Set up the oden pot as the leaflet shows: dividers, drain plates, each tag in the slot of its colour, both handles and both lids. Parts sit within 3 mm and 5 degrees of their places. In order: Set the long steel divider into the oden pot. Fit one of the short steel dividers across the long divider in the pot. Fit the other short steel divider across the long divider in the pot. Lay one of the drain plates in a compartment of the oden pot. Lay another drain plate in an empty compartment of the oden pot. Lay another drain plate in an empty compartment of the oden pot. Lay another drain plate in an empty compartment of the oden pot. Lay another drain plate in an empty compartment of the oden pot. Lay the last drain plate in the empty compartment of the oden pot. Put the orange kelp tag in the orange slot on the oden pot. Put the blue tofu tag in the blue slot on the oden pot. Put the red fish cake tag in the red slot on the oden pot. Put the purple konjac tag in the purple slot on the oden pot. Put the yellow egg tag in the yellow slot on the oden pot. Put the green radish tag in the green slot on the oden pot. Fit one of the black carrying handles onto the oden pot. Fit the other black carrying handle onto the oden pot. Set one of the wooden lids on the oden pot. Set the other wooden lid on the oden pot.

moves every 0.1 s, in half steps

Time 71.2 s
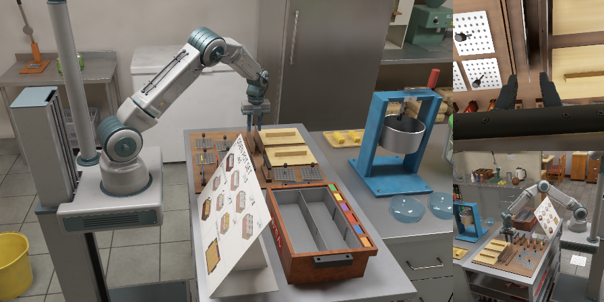C532 R531689598500600500599500512032e485584538

R495524521
R499516506
hold
hold
hold
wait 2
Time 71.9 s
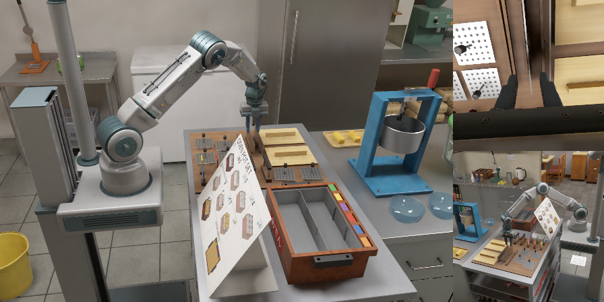C532 R530692601500600500599500512032e486586541

R500500497
hold
hold
hold
R501516502
R501534504
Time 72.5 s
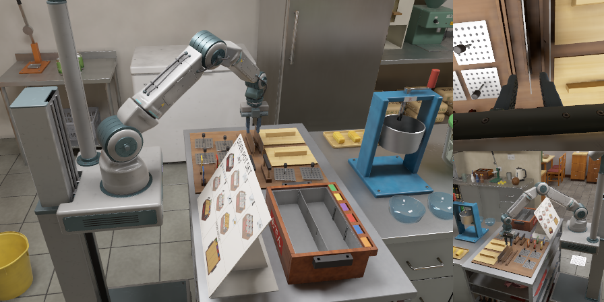C532 R530693601500600500599500512032e486587541

R502552506
R502560506
R500560503
R498552501
R500538500
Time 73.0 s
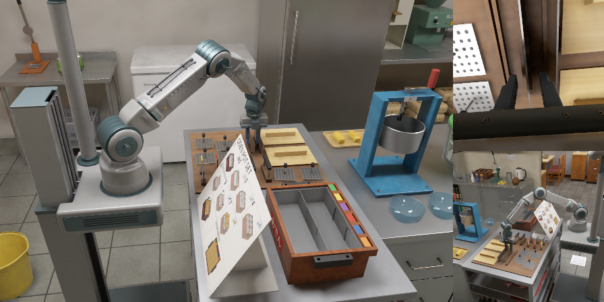C532 R530707602500600500599500512032e490595545

R500524500500500500500
R499512498
R500504500
hold
hold
hold
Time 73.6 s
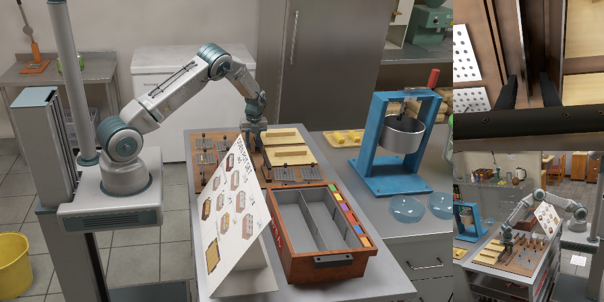C532 R531711602499600500599501512032e490597546

R499500498500500500468
hold
hold
hold
R503490500
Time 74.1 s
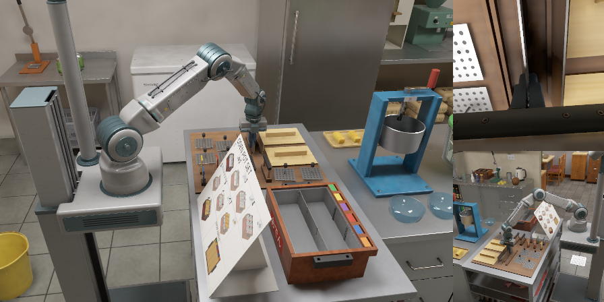C532 R530711602499600500599501512002e490597546

R503474500
R505454494500502500500
R506440481502504499500
R508438463502512499500
R511440443500520500500
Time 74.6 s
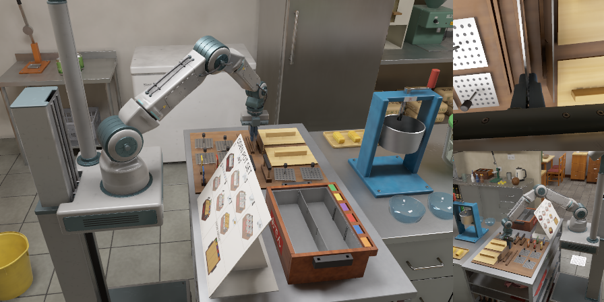C532 R531700598500600500600500508002e488589541

R518450424498528501500
R520460413500532500500
R519468409500536500500
R519472409500536500500
R520478407500536500500
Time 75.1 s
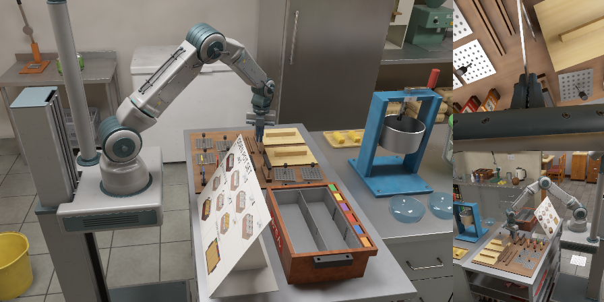C532 R536690576500600500598500479002e485577529

R522482406500536500500
R522482406500536500500
R522482406500536500500
R520484407500536500500
R519484406500536500500
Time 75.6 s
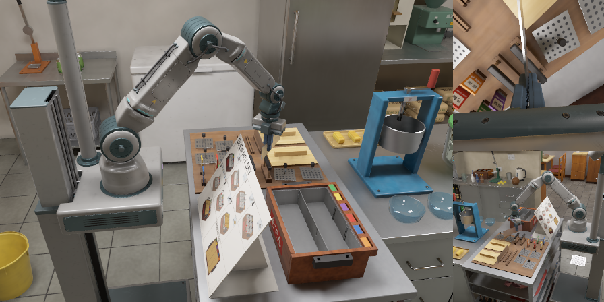C532 R541686554500600500588500452002e483570517

R521482405500534500500
R521484405500536500500
R522484406500536500500
R519484406500536500500
R519484406500534500500
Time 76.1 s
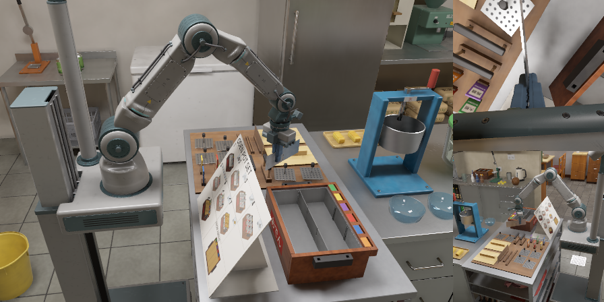C532 R546682527500600500565500424002e481567507

R521484405500536500500
R522484406500536500500
R522484406499536498500
R521486405499536498500
R522488406500536500500
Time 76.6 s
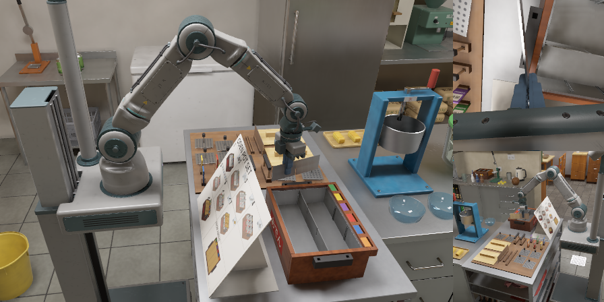C532 R551678503500600500537500407002e481566499

R522494406500534500500
R522502406500530500500
R518512414500524497500
R514522434500516497500
R509528457
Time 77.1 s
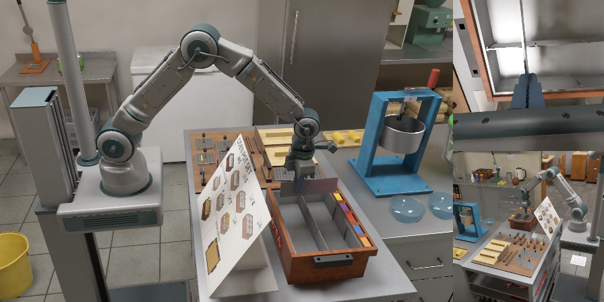C532 R556680480500600500514500401002e485569491

R505524479500502500500
R503518493
R500510500
R500504500
hold
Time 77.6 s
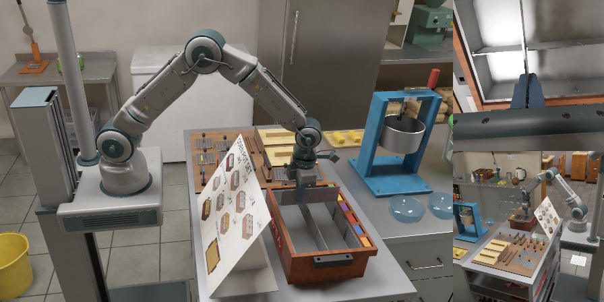C532 R557684478500600500513500401002e487572489

hold
hold
R500502500
R500506500500500497500
R500510500
R500510500499502496500
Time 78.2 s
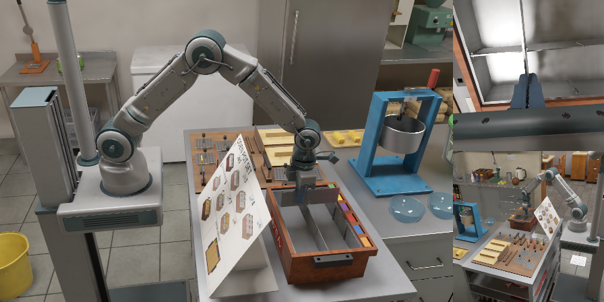C532 R557685477501600500513500401002e487572489

R501510502
R501510502500500497500
R500508500
R496504498
R496502501500500503500
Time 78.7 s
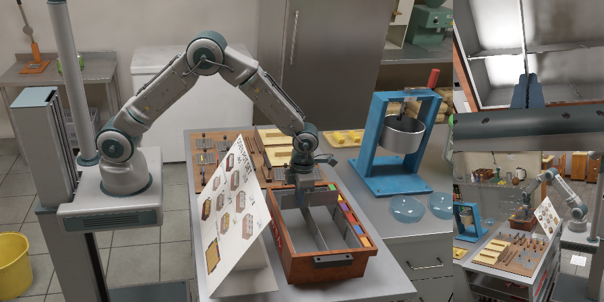C532 R557688478503600500512500401002e488573489

R498502501499500506500
R501502502499500506500
R500502497
R500500497
R500502500
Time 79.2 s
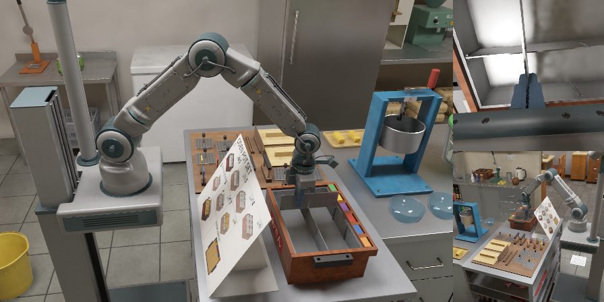C532 R556689477500600500512500401002e489574489

R502502503
R500504500
R500504497
R500504500
R500502503
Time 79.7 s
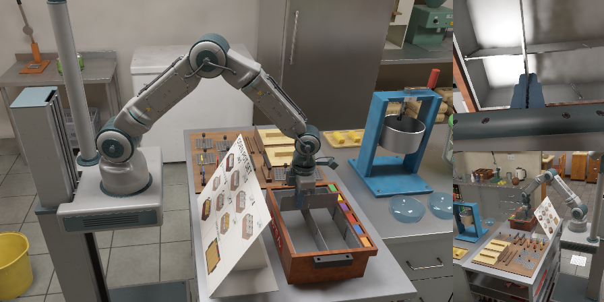C532 R557690477500600500512500401002e490574489

R501502502
hold
hold
hold
R500502500
R502506499
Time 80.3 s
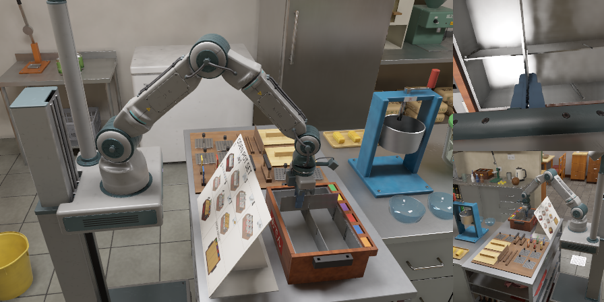C532 R557690478499600500512500401002e490575489

R502510499
R500510500
R500510500
R500512500
R500512500
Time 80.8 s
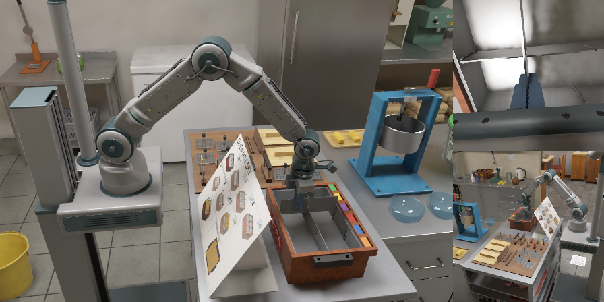C532 R557693477500600500512500401002e491576489

R500510500
R500510500
R500512500
R500512500
R500510500
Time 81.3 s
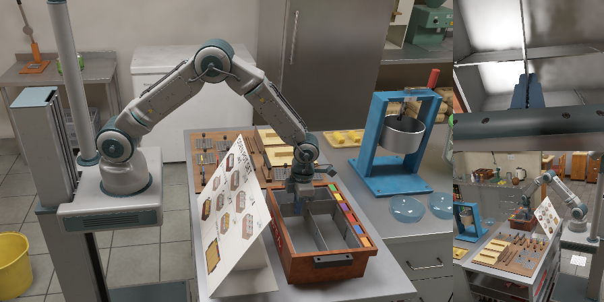C532 R557697478500600500512500401002e493578489

R500510500
R500510500
R500510500
R500510500
R500512500
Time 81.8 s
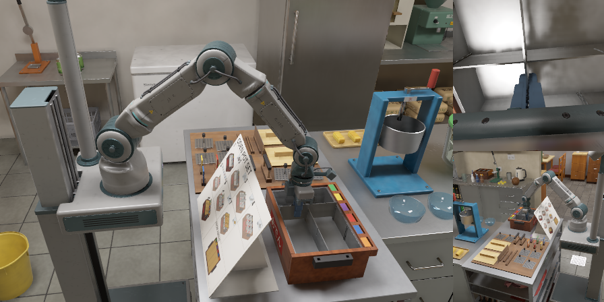C532 R556699478500600500512500401002e494579489

R500512500
R500510500
R500510500
R500510500
R500508500
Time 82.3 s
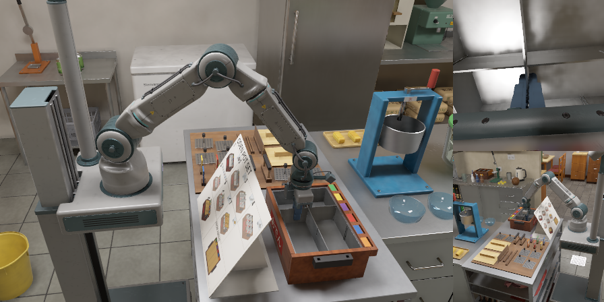C532 R556703478500600500512500401002e495581488

R500504500
hold
hold
R500502500500500500530
hold
hold
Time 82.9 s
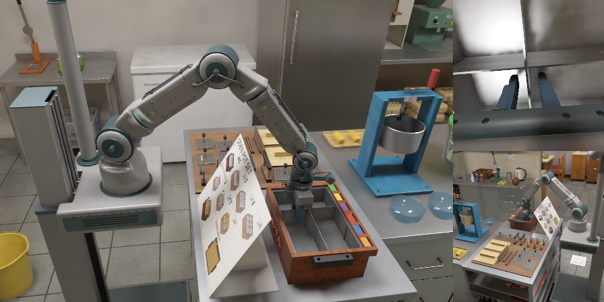C532 R556703478499600500512500401032e496581488

hold
R500490500
R500472500
R500452500
R498440501
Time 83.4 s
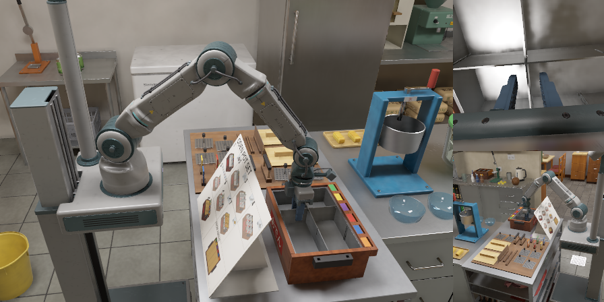C532 R557698478500600500512500401032e493578489

R498440514500502500500
R494452536500504500500
R492466565500510500500
R487478590500520500500
R485486604500528500500
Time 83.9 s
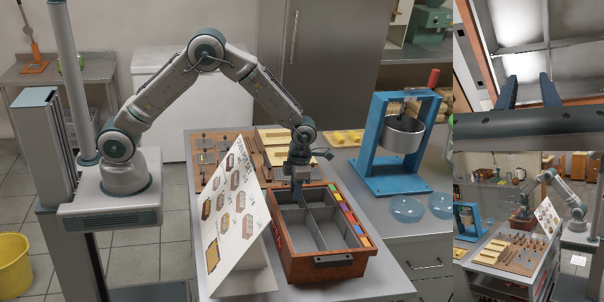C532 R555687489500600500504500400032e487572496

R483492605500534500500
R485494604500536500500
R485496604501536502500
R483500605503536500500
R483500605502536499500
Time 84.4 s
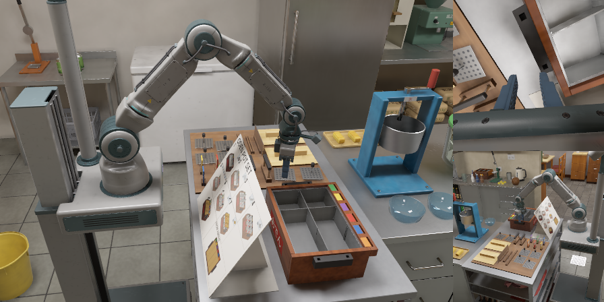C532 R552685514499600500476500403032e484570512

R485500604500536500500
R485500604500536500500
R485500604500536500500
R485498604502536499500
R485498604500536500500
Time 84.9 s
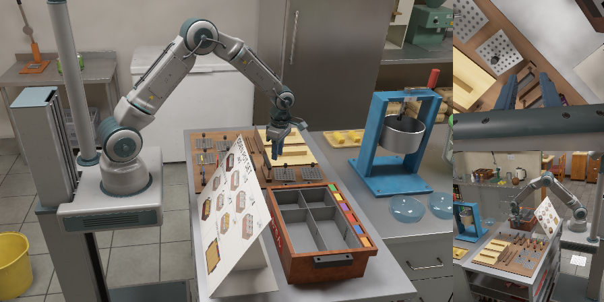C532 R548685544500600500443500418032e480572528

R485500604500536500500
R485500604500536500500
R485500604502536499500
R484498602503536500500
R484500602501536502500
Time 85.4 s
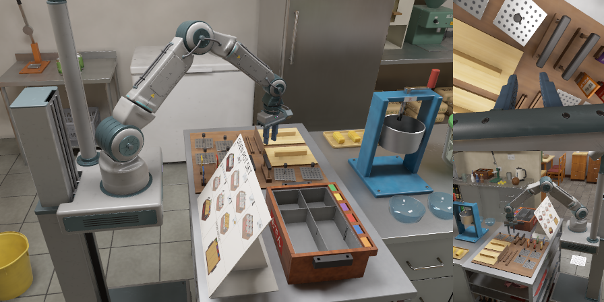C532 R544685571500600500420500440032e476577543

R485500604500536500500
R483500605500536500500
R483500605502536499500
R485502601502536499500
R485506601500534500500
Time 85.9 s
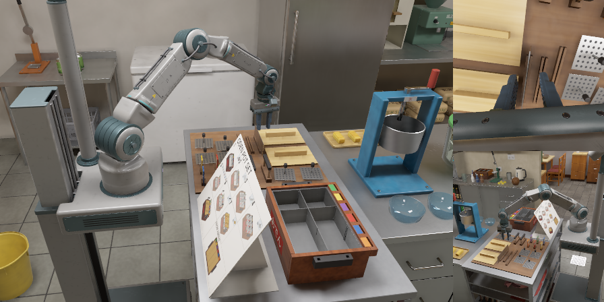C532 R540685598500600500405500469032e472587557

R485508601500530500500
R485514594500524500500
R488518577502516499500
R492522552502508499500
R496524529
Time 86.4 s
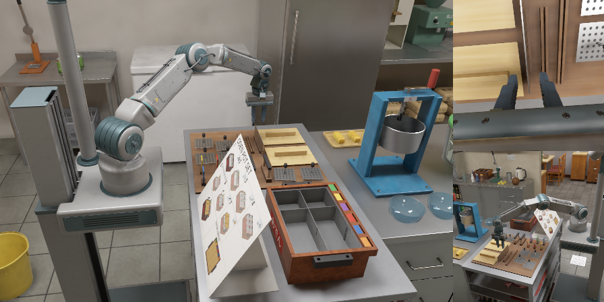C532 R537689620500600500401500487032e472602568

R498520511
R501510502
hold
hold
hold
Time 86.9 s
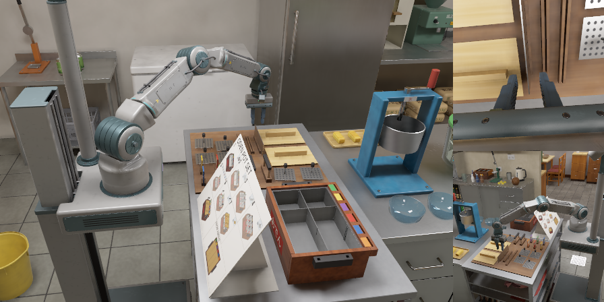C532 R537692621500600500401500487032e472604569

R502516499
R505534497
R505554497498502501500
R503560498
R502560499
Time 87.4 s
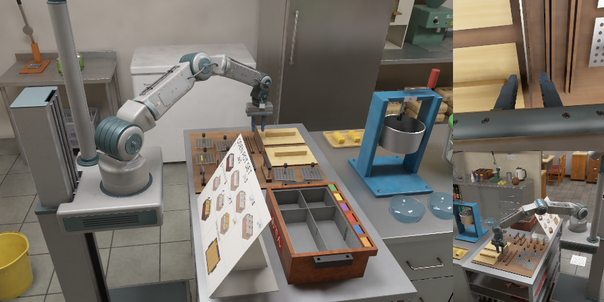C532 R538703620500600499401500488032e474610570

R502550499
R500538500
R500526500
R500512500
hold
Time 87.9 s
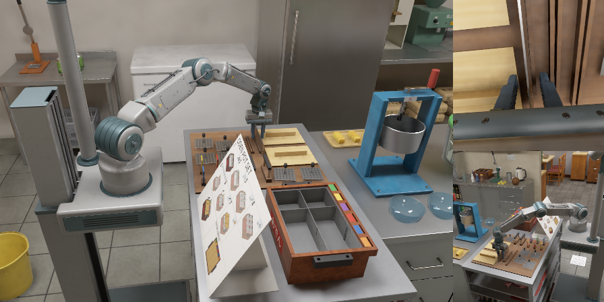C532 R538711620500600499401500488032e475615571

hold
R500500500500500500468
hold
hold
R503500498
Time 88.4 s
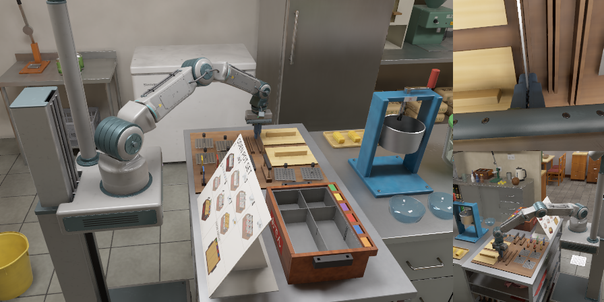C532 R538711621499600499401499488002e475615571

R503496498
R503482498
R502464496
R505446487500498497500
R507438471500494497500
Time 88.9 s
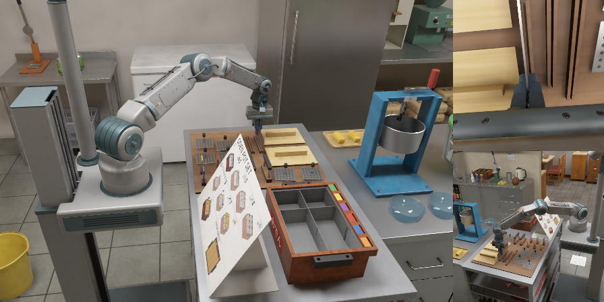C532 R538705619500600500401500488002e475610570

R508438448500490500500
R510444427498484501500
R513454408498476501500
R514464398498472501500
R515472392500470500500
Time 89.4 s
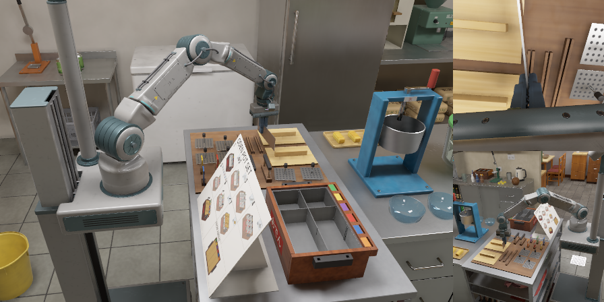C532 R541692597500600500405500469002e474592559

R515478389500468500500e505444448
R515482389498468501500
R515484389497468500500
R516486391499468498500
R515486389500468500500
